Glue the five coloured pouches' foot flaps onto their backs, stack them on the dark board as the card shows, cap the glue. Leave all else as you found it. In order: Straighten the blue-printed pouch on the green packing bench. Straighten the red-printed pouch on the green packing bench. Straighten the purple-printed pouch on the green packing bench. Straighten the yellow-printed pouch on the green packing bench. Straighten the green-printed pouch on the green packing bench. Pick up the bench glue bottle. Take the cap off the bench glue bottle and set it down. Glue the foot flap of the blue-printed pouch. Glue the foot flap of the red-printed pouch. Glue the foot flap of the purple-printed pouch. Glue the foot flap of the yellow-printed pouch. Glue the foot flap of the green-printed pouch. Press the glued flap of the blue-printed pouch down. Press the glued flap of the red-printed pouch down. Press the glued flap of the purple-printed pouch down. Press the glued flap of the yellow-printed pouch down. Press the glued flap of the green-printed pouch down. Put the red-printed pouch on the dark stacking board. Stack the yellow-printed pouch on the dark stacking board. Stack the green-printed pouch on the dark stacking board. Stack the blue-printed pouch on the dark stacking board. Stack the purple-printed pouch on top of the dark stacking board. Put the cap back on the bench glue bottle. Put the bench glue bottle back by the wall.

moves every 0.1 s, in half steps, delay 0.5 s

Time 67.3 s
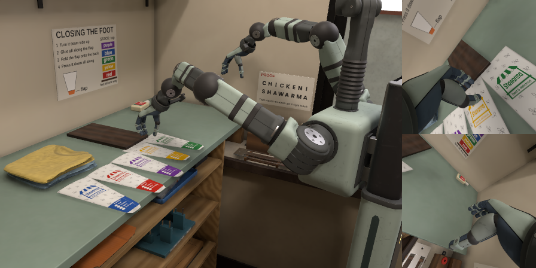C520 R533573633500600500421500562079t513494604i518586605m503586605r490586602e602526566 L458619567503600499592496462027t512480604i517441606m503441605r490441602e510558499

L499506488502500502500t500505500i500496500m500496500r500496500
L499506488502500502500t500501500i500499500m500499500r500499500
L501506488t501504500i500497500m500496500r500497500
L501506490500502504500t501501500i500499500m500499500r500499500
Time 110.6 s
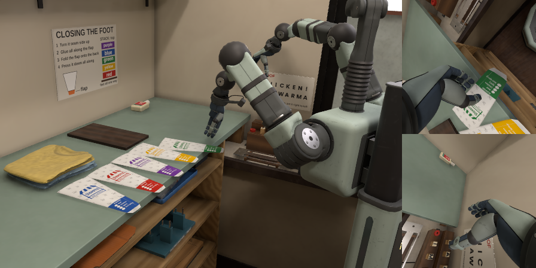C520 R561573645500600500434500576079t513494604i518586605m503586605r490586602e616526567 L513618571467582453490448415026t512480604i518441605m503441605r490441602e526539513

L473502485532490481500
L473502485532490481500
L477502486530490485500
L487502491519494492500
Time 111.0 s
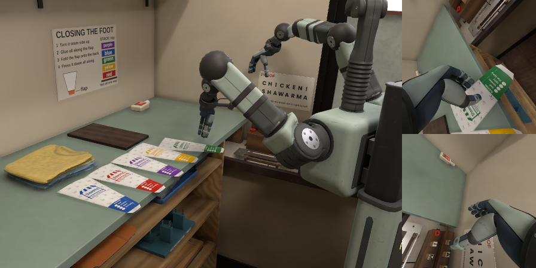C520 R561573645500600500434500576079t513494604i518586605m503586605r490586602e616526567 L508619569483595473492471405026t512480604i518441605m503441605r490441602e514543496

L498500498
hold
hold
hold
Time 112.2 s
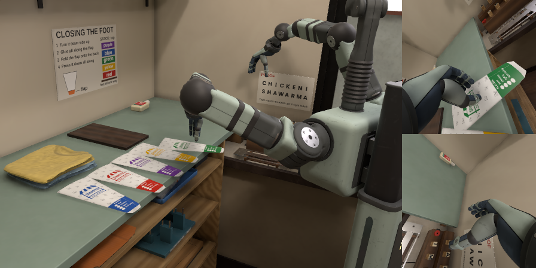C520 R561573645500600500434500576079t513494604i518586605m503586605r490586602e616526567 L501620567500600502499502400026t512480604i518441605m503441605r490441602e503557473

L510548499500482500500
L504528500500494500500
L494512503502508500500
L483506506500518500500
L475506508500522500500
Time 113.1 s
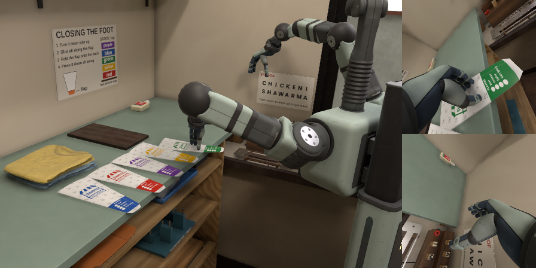C520 R561573645500600500434499576079t513494604i518586605m503586605r490586602e616526567 L503628567500600502507502400028t513481604i518441605m503441605r490441602e502560475

L475506508500522500500
L484500503500514500500t496500500
L494490499500504500500t495501500
L498462498502494500500
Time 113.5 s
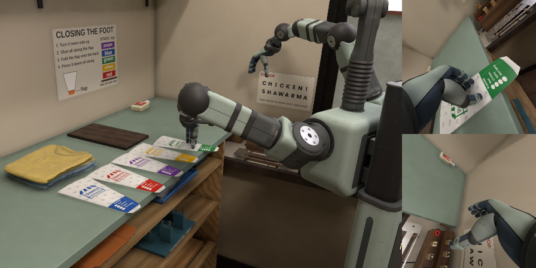C520 R561573645500600500434500576079t513494604i518586605m503586605r490586602e616526568 L498628569501600502491502400027t515480604i518441605m503441605r490441602e501561477

L502438498502486500500t500501500
L504452498t502501500
hold
hold
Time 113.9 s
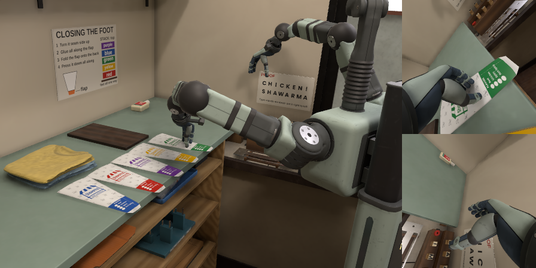C520 R561573645500600500434500576079t513494604i518586605m503586605r490586602e616526567 L493628571501600501477501403025t514479605i518441605m503441605r490441602e501561481

hold
hold
hold
L509474485500514500500t500501500i500499500m500499500r500499500e501498492
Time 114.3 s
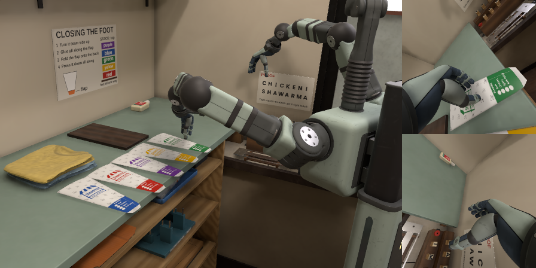C520 R561573645500600500434500576079t513494604i518586605m503586605r490586602e616526567 L493619571501600502483502401026t511480605i518441605m503441605r490441602e503557479

L517450471500530502500e507488485
L517438467502538502500t500501500i500498500m500498500r500498500
L517440467502538500500i500499500m500499500r500499500
L519440470500538500500t500502500i500498500m500498500r500498500
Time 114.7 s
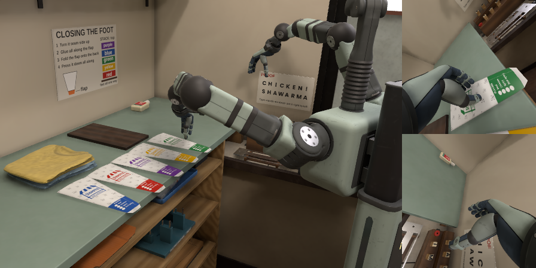C520 R561573645500600500434500576079t513494604i518586605m503586605r490586602e616526567 L493620571501600502483502401027t512480605i518441605m503441605r490441602e503557480

L519440470500538502500t500501500i500499500m500499500r500499500
L519442470500536502500t500502500i500498500m500498500r500498500
L517442467500536500500i500499500m500499500r500499500
L519442468500538500500t501502500i500498500m500498500r500498500
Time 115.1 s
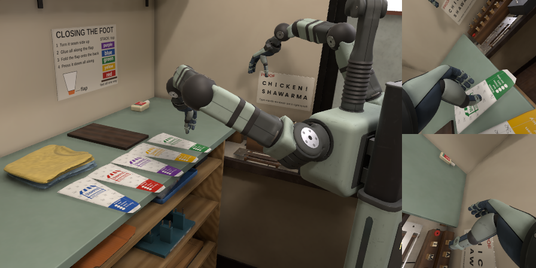C520 R561573645500600500434500576079t513494604i518586605m503586605r490586602e616526567 L495611566500600502466502406029t512481605i518440605m503440605r490440602e504555476

L519442468500538502500i500499500m500499500r500499500
L519440468500536502500t500502500i500498500m500498500r500498500
L519440468500536502500t500501500i500499500m500499500r500499500
L517440469500538502500t500503500i500498500m500498500r500498500
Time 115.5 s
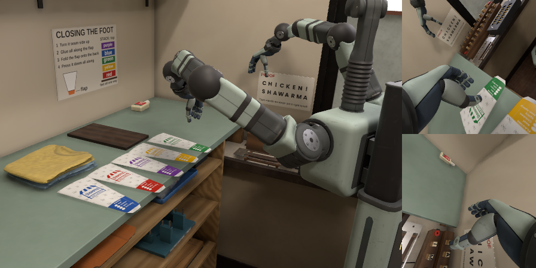C520 R561573645500600500434500576079t513494604i518586605m503586605r490586602e616526567 L498599560501600503441503420032t512482605i518438606m503438606r489438602e508549475

L517446471500534500500t500502500
L512466481500522500500
hold
hold
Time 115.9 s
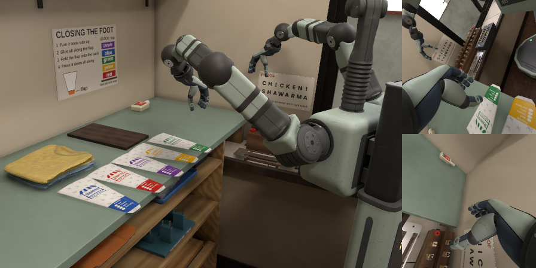C520 R561573645500600500434500576079t513494604i518586605m503586605r490586602e616526567 L501586552501600503421503439035t513484605i518437606m503437606r489436602e514540477

L502500500
hold
hold
hold
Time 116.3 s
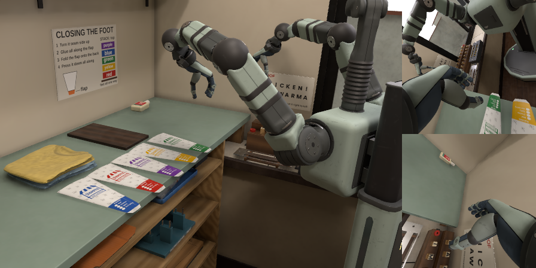C520 R561573645500600500434500576079t513494604i518586605m503586605r490586602e616526567 L504576547501600504409503459039t513486605i518435606m503435606r489434602e522533479

L504500500
hold
hold
hold
B501500502
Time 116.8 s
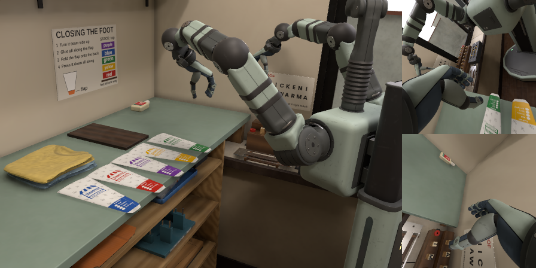C520 R561573645500600500434500576079t513494604i518586605m503586605r490586602e616526567 L504576547501600503409502459039t513486605i518435606m503435606r489434602e522533480

B503500509
L502498500 B505500518
B508500528
B511500537
B514499546
B516499554
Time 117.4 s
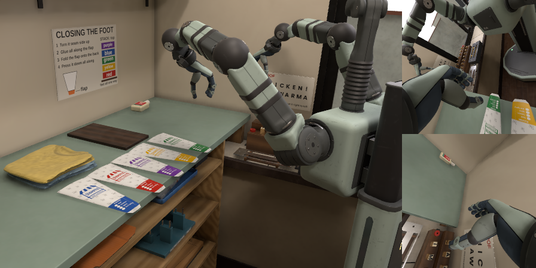C520 R561573645500600500434500575079t513494604i518586605m503586605r490586602e616526567 L504576547501600503409502459039t513486605i518435606m503435606r489434602e522533480

B518500560
B519500566
B521500572
B522500576
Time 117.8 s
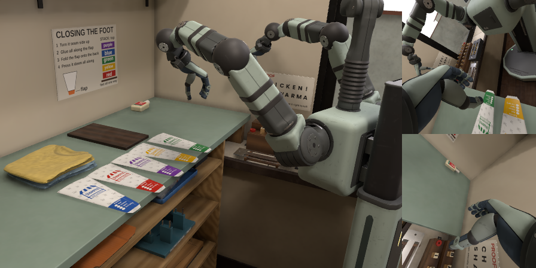C520 R547573642499600500429500570079t513494604i518586605m503586605r490586602e609526569 L499576540501600503412502452039t513486605i518435606m503435606r489434602e522533475

B523501579
B524501580
B524500582
B524500580
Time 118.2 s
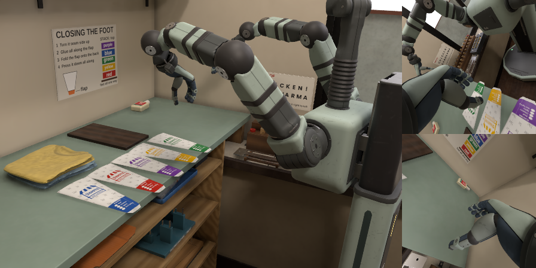C520 R519573633500600500417500556079t513494604i518586605m503586605r490586602e592526572 L489576524500600503422502437039t513486605i518435606m503435606r489434602e523533463

B523500577
B522500575
B520500571
B519501566
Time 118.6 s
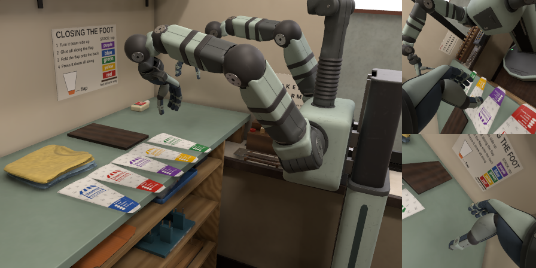C520 R484573612500600500406500535079t513494604i518586605m503586605r490586602e569526570 L481576499499600503439502421039t513486605i518435606m503435606r489434602e528533448

B518500559
B516500552
B513500544
B510500535
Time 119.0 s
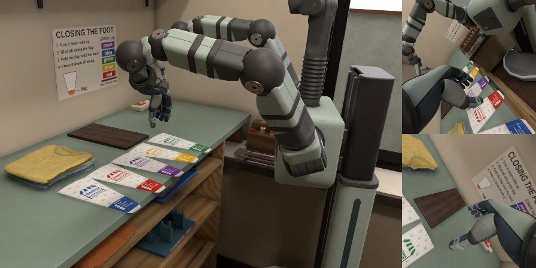C520 R455573584500600500401500512079t513494604i518586605m503586605r490586602e548526563 L478576473499600503459503409039t513486605i518435606m503435606r489434602e536533435

B507499526
B505499517
B502500508
hold
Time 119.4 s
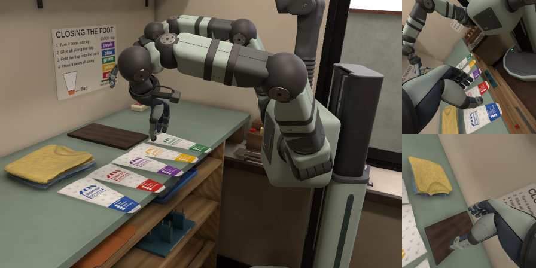C520 R437573557500600500400500494079t513494604i518586605m503586605r490586602e533526554 L481576453498600503477503403039t513486605i518435606m503435606r489434602e545533426

hold
hold
hold
hold
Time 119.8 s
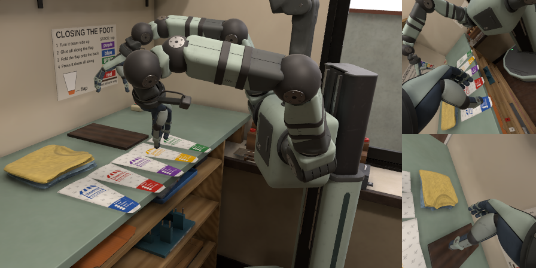C520 R431573544500600500401500485079t513494604i518586605m503586605r490586602e526526550 L483576444498600503485503401039t513486605i518435606m503435606r489434602e549533423

R508510545500504502500
R514520586500508504500i500499500m500499500
R518524604499510506500
R516526606502510504500
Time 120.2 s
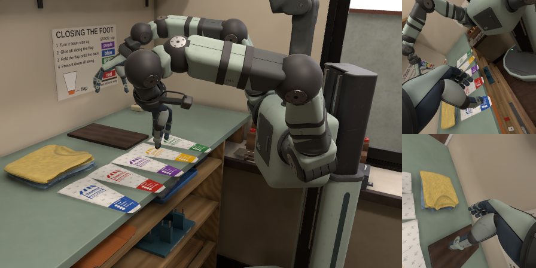C520 R431573544500600500401500485079t513494604i518586605m503586605r490586602e526526549 L484576444498600503485502401039t513486605i518435606m503435606r489434602e550533422

R514524604502510504500
R515526602502510504500r500499500
R517526602500510504500
R517524600500510504500t500501500
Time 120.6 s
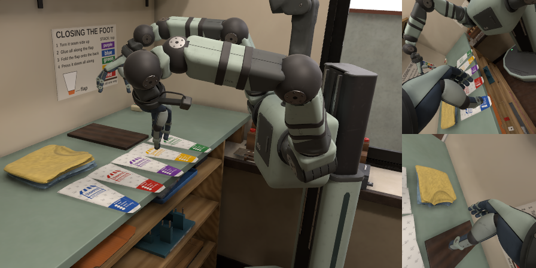C520 R432575552498600500401498488079t513494604i518585605m503586605r490586602e527525551 L483576443498600503485503401039t513486605i518435606m503435606r489434602e549533422

R517524602501512506500
R517526600501510506500
R517526600502510504500
R515524602502510504500i500499500m500499500r500499500
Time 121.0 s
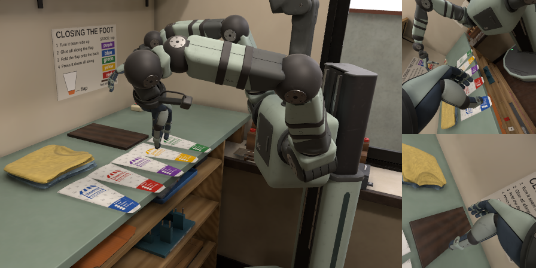C520 R435581575495600501400495495078t513494604i518585605m503585605r490586602e528523557 L483576444498600503485502401039t513486605i518435606m503435606r489434602e549533422

R515524600500510504500
R517526600500510504500e483516555
R517526600501510506500
R515524598501510506500
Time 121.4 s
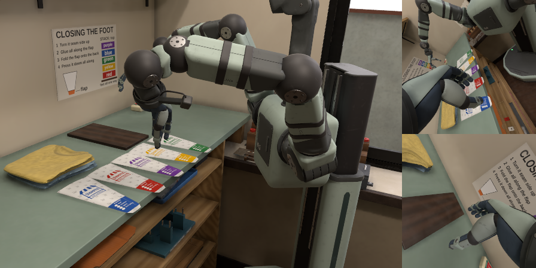C520 R438587597491600501400491503077t513495604i518585605m503585605r490585602e526523566 L483576444498600503485502401039t513486605i518435606m503435606r489434602e549533422

R515524600502512504500
R517524600502510504500m500499500
R517524600501510506500
R515524600499510506500
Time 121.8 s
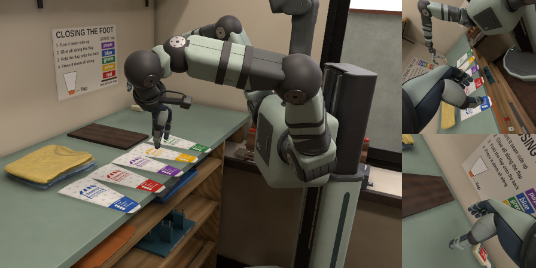C520 R441592619488599502401488511076t513495604i518584605m503584605r490584602e523526579 L483576444498600503485502401039t513486605i518435606m503435606r489434602e549533422

R515524600500510504500
R509528595502510504500t500501500i500499500r500499500
R490536587502510502500
R465546573500506498500
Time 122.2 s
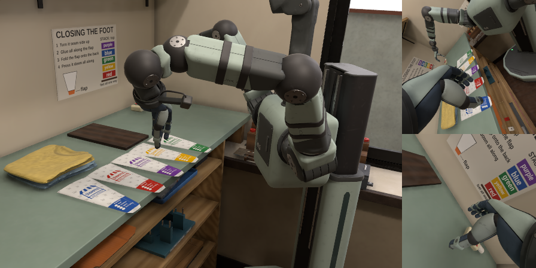C520 R443598641485599504403484518076t513495604i518584605m503584605r490584602e522530592 L483576444498600503485502401039t513486605i518435606m503435606r489434602e549533422

R439554551499502494500
R431554532497502492500
R456530516
hold
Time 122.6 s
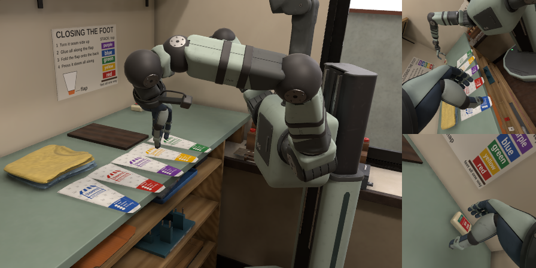C520 R446604663482598505405481525075t513495604i518583605m503583605r490584602e522539608 L483575444498600503485502401039t513486605i518435606m503435606r489434602e549533423

hold
hold
hold
hold
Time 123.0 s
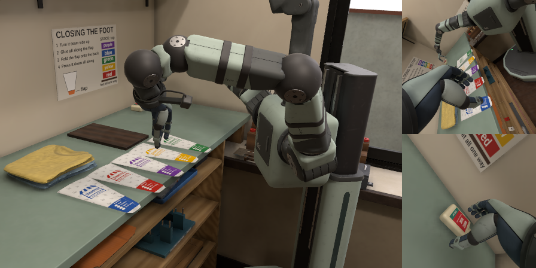C520 R434616675487599504405486528074t513496604i518583605m503583605r490583602e514561620 L483576444498600503486502401039t513486605i518435606m503435606r489434602e549533422

R500498496
R501496494
R503496494
hold
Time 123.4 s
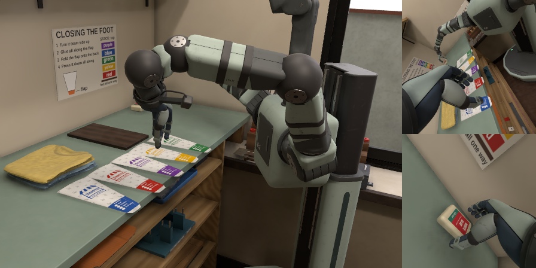C520 R433616676487599504405486529074t513496604i518583605m503583605r490583602e514564621 L484575444498600503485502401039t513486605i518435606m503435606r489434602e550533422

hold
R488510503498500496500
R477520510499500492500
R485528513499502492500
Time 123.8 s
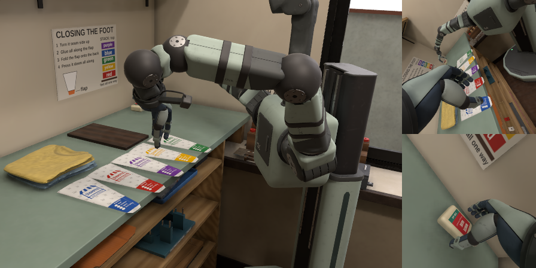C520 R432617675487599504405486529074t513496604i518583605m503583605r490583602e513563621 L483575444498600503485502401039t513486605i518435606m503435606r489434602e549533423

R495528510
R500528502
R502526498
R504518496
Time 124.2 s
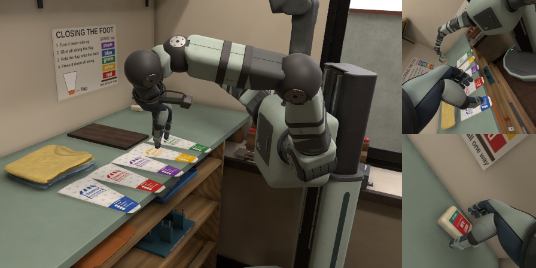C520 R431617675488599503405487528074t513496604i518583605m503583605r490583602e512567621 L484575444498600503485502401039t513486605i518435606m503435606r489434602e549533423

hold
hold
Rt500503500i500497500m500498500r500498500
Rt500506500i500493500m500495500r500495500
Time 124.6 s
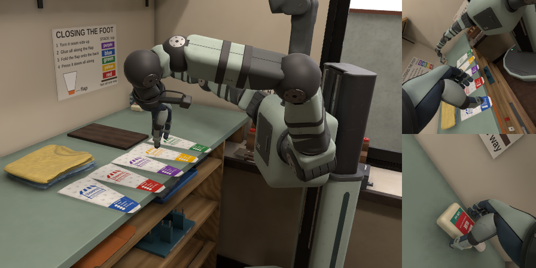C520 R428624678492600503405491529074t513496604i518583605m503583605r490583602e510580624 L483575444498600503485502401039t513486605i518435606m503435606r489434602e549533422

Rt500510500i500491500m500492500r500492500
Rt500513500i500490500m500490500r500490500
Rt500514500i500494500m500489500r500489500
Rt500503500i500494500m500493500r500495500
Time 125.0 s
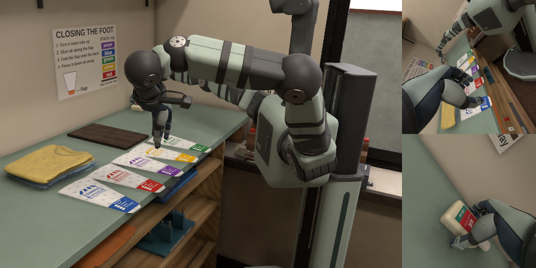C520 R428626677492600503405491529073t512496604i518582605m503583605r490583602e510580624 L483575444498600503485502401039t513486605i518435606m503435606r489434602e549533422

Rt501503500i500499500m500501500r499500500
Rt501509501i500496501m500500499r500499500
Rt501516500i500494500m500498500
Rt501519500i500491500m500496500
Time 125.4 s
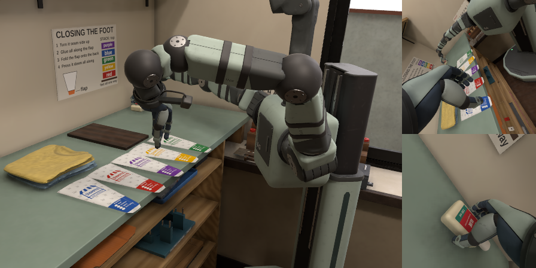C520 R429626677492600503405491529056t512504604i518572605m503574605r490574602e510580624 L483575444498600503485502401039t513486605i518435606m503435606r489434602e549533423

Rt501518499
Rt501517499r500498500
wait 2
R507480493500502500500
R514462483500506500500
R517460467500518502500
R524468460502530502500e477392426
R526476456502536500500e474414415
